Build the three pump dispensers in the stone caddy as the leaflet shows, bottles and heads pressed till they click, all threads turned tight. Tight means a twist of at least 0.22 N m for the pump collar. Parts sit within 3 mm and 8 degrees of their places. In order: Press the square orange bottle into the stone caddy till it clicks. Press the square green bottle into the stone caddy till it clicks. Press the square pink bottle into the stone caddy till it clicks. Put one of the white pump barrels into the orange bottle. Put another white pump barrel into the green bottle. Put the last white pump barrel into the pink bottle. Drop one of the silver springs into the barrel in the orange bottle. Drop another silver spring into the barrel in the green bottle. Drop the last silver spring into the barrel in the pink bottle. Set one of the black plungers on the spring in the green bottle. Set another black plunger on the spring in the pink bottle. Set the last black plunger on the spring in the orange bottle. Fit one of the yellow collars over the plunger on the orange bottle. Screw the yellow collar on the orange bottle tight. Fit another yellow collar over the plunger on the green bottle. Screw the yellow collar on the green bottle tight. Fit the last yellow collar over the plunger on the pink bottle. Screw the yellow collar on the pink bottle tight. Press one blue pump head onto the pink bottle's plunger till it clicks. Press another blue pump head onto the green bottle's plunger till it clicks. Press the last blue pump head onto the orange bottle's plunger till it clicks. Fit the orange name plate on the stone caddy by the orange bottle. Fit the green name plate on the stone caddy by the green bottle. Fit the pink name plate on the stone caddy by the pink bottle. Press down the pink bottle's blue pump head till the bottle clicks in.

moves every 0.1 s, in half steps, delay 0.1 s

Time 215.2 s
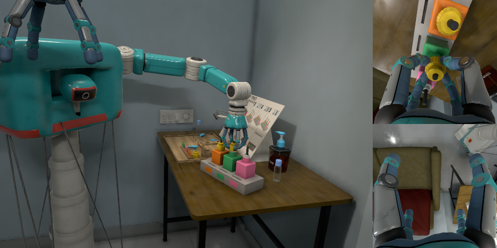C515 R451501354500600500553500585126t500427623i572500623m500572623r428500623e382469359 L546584491499600499489500599026t500520622i519500622m500480623r479500622e508514551

L499500501
L499504501
L499506501
L499506501
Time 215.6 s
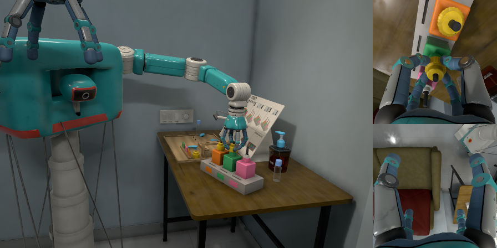C515 R451501354500600500553500585126t500427623i572500623m500572623r428500623e382469359 L546586491499600500489500599026t500520622i519500622m500480623r479500622e508515551

L499504501
L499502501
hold
hold
L499508501500502500500t500477486i469500479m499534476r531500480
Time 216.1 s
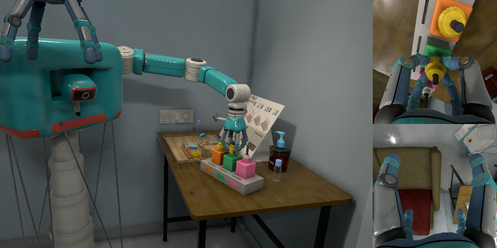C515 R451501354500600500553500585126t500427623i572500623m500572623r428500623e382469359 L546586491499600499489500599026t500520622i519500622m500480623r479500622e508515551

L499512501500514500500t500475485i467500477m499536474r533500478
L499512501500552500500t500475484i466500476m499536473r534500477
L500512503500592500500
L500512503501612501500
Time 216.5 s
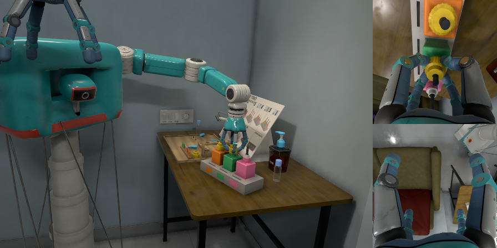C515 R451501354500600500553500585126t500427623i572500623m500572623r428500623e382469359 L546587491500600499526501597026t500520622i519500622m500480622r479500622e508515551

L500512503501616501500m499536474
L500512503500616500500
L500512503500616500500
L500512503500614500500
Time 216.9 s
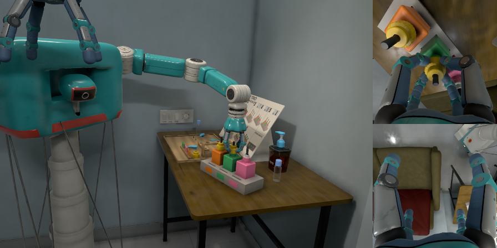C515 R450501354500600500553500585126t500427623i572500623m500572623r428500623e382469359 L546587491499600500591500542026t500520622i519500622m500480622r479500622e508515550

L500512503500616500500
L500512503500616500500
L499512501500614500500
L499512501500616500500
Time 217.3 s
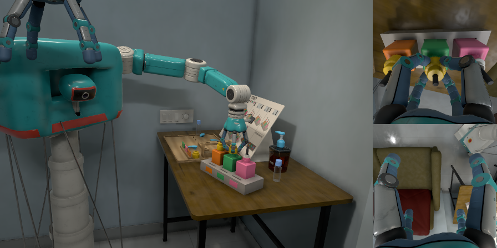C515 R451501354500600500553500585126t500427623i572500623m500572623r428500623e382469359 L546587491500600501591500459026t500520622i519500622m500480622r479500622e508515550

L499512501500616500500
L499512501500616500500
L499512501501616501500
L499512501501616501500
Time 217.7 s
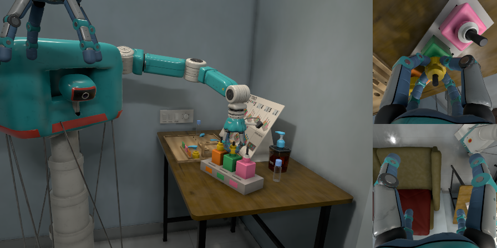C515 R451501354500600500553500585126t500427623i572500623m500572623r428500623e382469359 L546587491501600501527500404026t500520622i519500622m500480622r479500622e508515550

L499512501500616500500e500498500
L499512501500616500500
L499512501500616500500
L499512501500618500500
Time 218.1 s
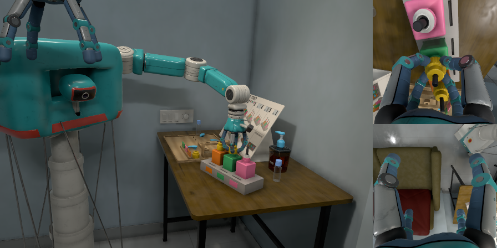C515 R451501354500600500553500585126t500427623i572500623m500572623r428500623e382469359 L546587491501600500445501417026t500520622i519500622m500480622r479500622e508514550

L499512501500618500500
L497512503501616501500
L497512503501614501500
L497512503500616500500
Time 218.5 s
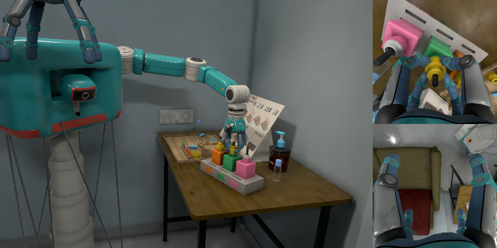C515 R451501354500600500553500585126t500427623i572500623m500572623r428500623e382469359 L546587491501600499401501489026t500520622i519500622m500480622r479500622e508515551

L497512503500616500500
L497512503500616500500
L497512503501608501500
L497512503501568501500
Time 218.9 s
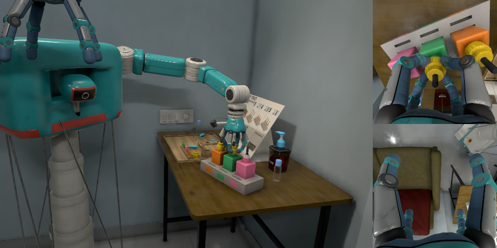C515 R451501354500600500553500585126t500427623i572500623m500572623r428500623e382469359 L546587491500600499426501567026t500520622i519500622m500480622r479500622e508515551

L499510501500524500500
hold
hold
L499506501t500486493i481500490m500521489r519500491
L497500503t500501500i499500500m500501500r501500500
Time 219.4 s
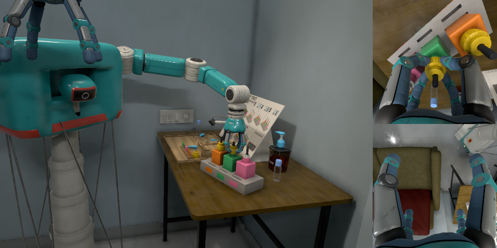C515 R451501354500600500553500585126t500427623i572500623m500572623r428500623e382469359 L546587491500600499433501574026t500520622i519500622m500480623r479500622e508515551

L497498503501498501500t500501500i501500500m500499500r499500500
L499496501501490501500t500502500i502500500m500498500r498500500
L499496501500452500500t500503500i503500500m500497500r497500500
L499496501500412500500t500505500i507500500m500494500r495500500
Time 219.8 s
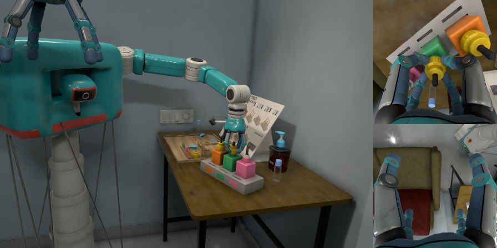C515 R451501354500600500553500585126t500427623i572500623m500572623r428500623e382469359 L546587491500600499422500562033t500523622i522500623m500477623r476500622e508515551

L499496501500394500500t500505500i507500500m500494499r495500500
L499496501500392500500m500496500r497500501
L499496501500392500500t500502501
L499496501500392500500e501494499
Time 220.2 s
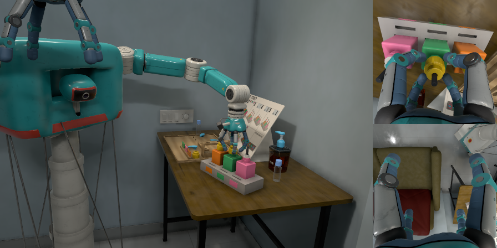C515 R451501354500600500553500585126t500427623i572500623m500572623r428500623e382469359 L546587491500600499401500486043t500528623i528500623m500472623r471500623e508515551

L499498501500390500500
L499496501500390500500
L499498501500392500500
L499498501500392500500
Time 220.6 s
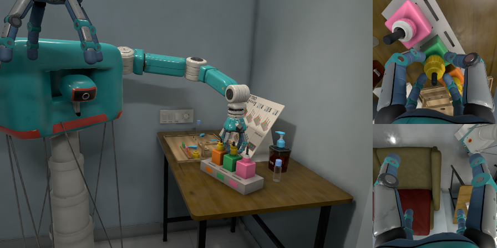C515 R451501354500600500553500585126t500427623i572500623m500572623r428500623e382469359 L546587491501600500443500418044t500529623i529500623m500471623r471500623e508514551

L497498500500390500500
L497498500501390499500
L499498501500392500500
L499496501500392500500
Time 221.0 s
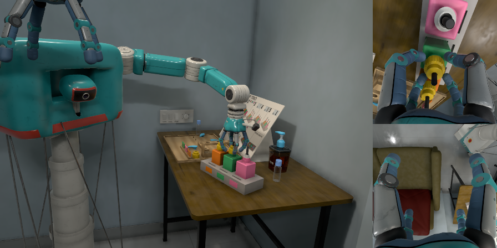C515 R451501354500600500553500585126t500427623i572500623m500572623r428500623e382469359 L546587491501600500522500403044t500529623i529500623m500471623r471500623e508514551

L499496501500390500500
L500496500500392500500
L500498500500392500500
L499498501500390500500
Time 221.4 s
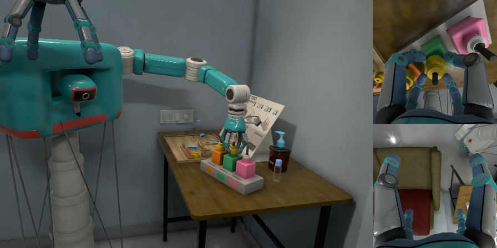C515 R451501354500600500553500585126t500427623i572500623m500572623r428500623e382469359 L546587491500600501587500451044t500529623i529500623m500471623r471500623e508515550

L499498501500390500500
L499496501500390500500
L499496501500390500500
L499498501500398500500
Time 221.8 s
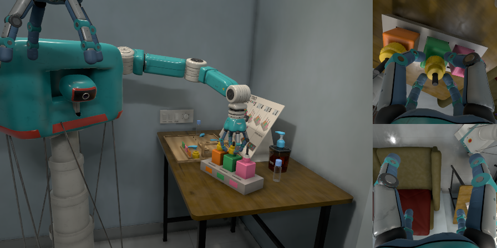C515 R451501354500600500553500585126t500427623i572500623m500572623r428500623e382469359 L546587491500600501595500531044t500529623i529500623m500471623r471500623e508515550

L499498501500438500500
hold
L500496500500498500500
hold
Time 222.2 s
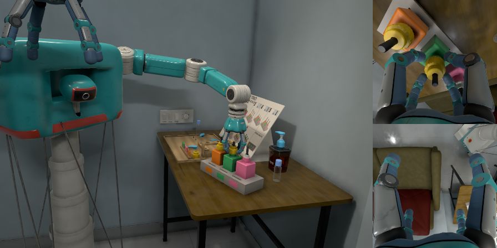C515 R451501354500600500553500585126t500427623i572500623m500572623r428500623e382469359 L546587491499600500583500556044t500529623i529500623m500471623r471500623e508515550

L497496500500500500500t500495500i497500500m500504500r504500500
Lt500494500i496500500m500505500r505500500
Lt500494500m500505500r505500500
Lt500494500i496500500m500505500r505500500
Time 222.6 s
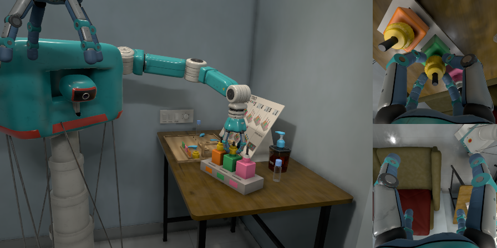C515 R451501354500600500553500585126t500427623i572500623m500572623r428500623e382469359 L546587491499600500583500556034t500523623i526500623m500475623r475500623e508515550

Lt500494500i496500500m500505500r505500500
Lt500500499i496500501m500505500r505500500
Li496500500m500500499r500500499
Lt500500499i495500500m500500499r500500499
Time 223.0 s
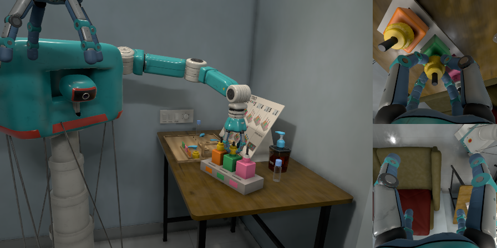C515 R451501354500600500553500585126t500427623i572500623m500572623r428500623e382469359 L546587491499600500583500556032t500523623i522500624m500477623r477500624e508515550

Lt500492497i492500497m500510496r510500496
Lt500482492i479500489m500524488r525500488
L499498501t500478489i473500483m500530483r531500482
L499506501500504500500i474500484r529500483
L499512501500514500500m500528484
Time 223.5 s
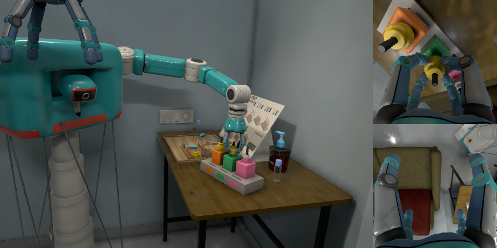C515 R451501354500600500553500585126t500427623i572500623m500572623r428500623e382469359 L546587491499600500583500555027t500520623i520500622m500479623r479500623e508515550

L499512501500550500500t500479489i473500484m500530483r530500483
L499512501501588501500t500477486i470500480m500533479r533500479
L500512500501606501500t500475485i467500477m500535476r536500476e499500496
L500512500500610500500t500474483i466500475m500537474r537500474e501498493
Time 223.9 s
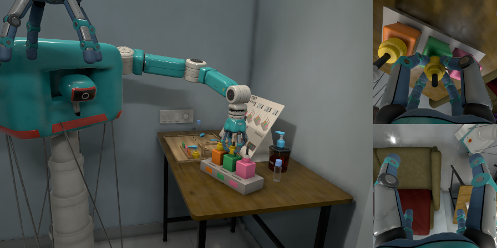C515 R451501354500600500552500585126t500427623i572500623m500572623r428500623e382469359 L546587491500600501600500502026t500519622i520500622m500480622r480500622e508515550

L499512501500610500500t500474484
L499512501500610500500
L500512500500610500500
L499512499500610500500
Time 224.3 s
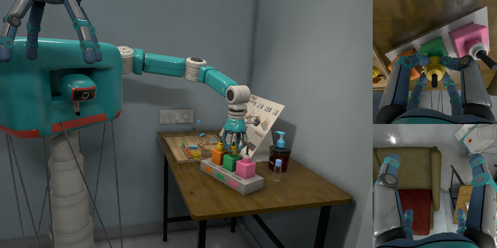C515 R451501354500600500553500585126t500427623i572500623m500572623r428500623e382469359 L546588491501600501570500428026t500519622i520500622m500479622r480500622e508515550

L499512499500610500500
L499512499500612500500
L499512499500610500500
L497512500500610500500
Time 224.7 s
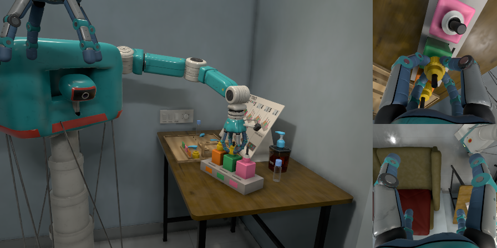C515 R450501354500600500553500585126t500427623i572500623m500572623r428500623e382469359 L546588491501600500494500400026t500519622i520500622m500479622r480500622e508515550

L497512500500610500500
L499512499500610500500
L497512500500612500500
L497512500500612500500
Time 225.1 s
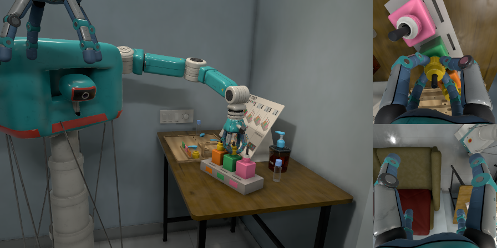C515 R450501354500600500553500585126t500427623i572500623m500572623r428500623e382469359 L546588491502600500423501436026t500519622i520500622m500479622r480500622e508515550

L497512500500612500500
L497512500500610503500
L497512500500610503500
L497512500500610500500
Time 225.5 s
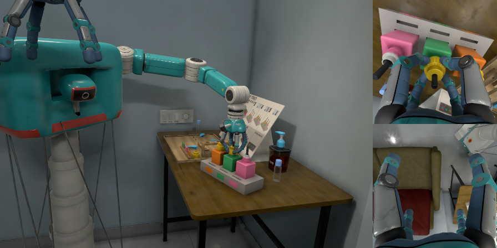C515 R451501354500600500553500585126t500427623i572500623m500572623r428500623e382469359 L546588491500600499401501514026t500519622i519500622m500480622r480500622e508515550

L497512500500610500500
L497512500499602501500
L497512500499566501500
hold
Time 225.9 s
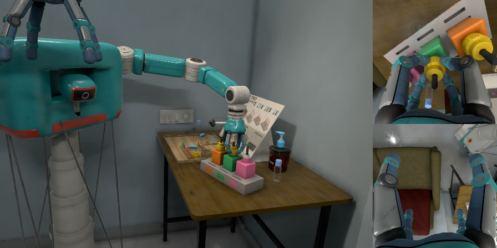C515 R451501354500600500553500585126t500427623i572500623m500572623r428500623e382469359 L546588491500600499432501573026t500519622i520500622m500480622r480500622e508515551

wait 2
L497506500t500486493i481500490m499521490r521500490
L497500500t500499500i499500500m500501500r501500500
L497498500501498501500t500501500i501500500m500499500r499500500
L497496500500490500500t500502500i502500500m500498500r498500500
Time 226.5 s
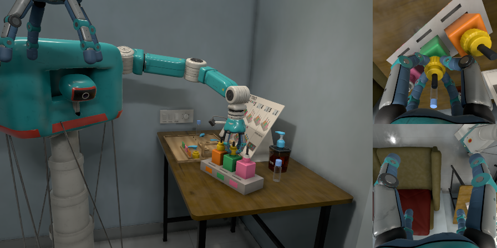C515 R451501354500600500553500585126t500427623i572500623m500572623r428500623e382469359 L546588491500600499433501574029t500521623i521500623m500478623r478500623e508515551

L497496500500452500500t500503499i503500499m500497499r497500499
L497496500500412500500t500506500i506500500m500495500r495500500e501494499
L499496501500394500500m500495500r494500500
L499496501500392500500r496500500
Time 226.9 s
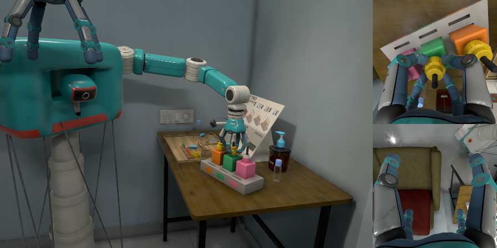C515 R451501354500600500553500585126t500427623i572500623m500572623r428500623e382469359 L545588491500600499407501537038t500526623i525500622m500474623r474500623e508514551

L499498501500392500500t500502500i502500501
L499498501500390500500
L499498501500392500500
L499498501500392500500i501500500
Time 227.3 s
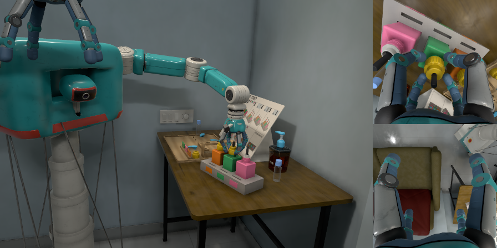C515 R451501354500600500553500585126t500427623i572500623m500572623r428500623e382469359 L546588491501600500410501456043t500528623i528500623m500472623r471500623e508514551

L499496501500392500500
L499496501500390500500
L499498501500390500500
L499498501501392499500
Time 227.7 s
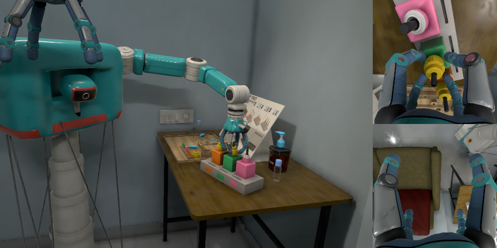C515 R451501354500600500553500585126t500427623i572500623m500572623r428500623e382469359 L546588491501600500472500404043t500529623i529500623m500472623r471500623e508515551

L500496500501392499500
L500496500500390500500
L499498501500390500500
L499498501500390500500
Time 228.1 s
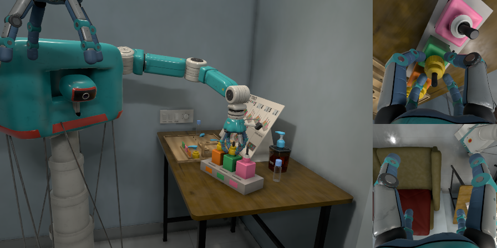C515 R451501354500600500553500585126t500427623i572500623m500572623r428500623e382469359 L546588491500600501552501414043t500529623i529500623m500472623r471500623e508515550

L500496500500390500500
L497496500500390500500
L497498500500390500500e500494500
L499498501500390500500
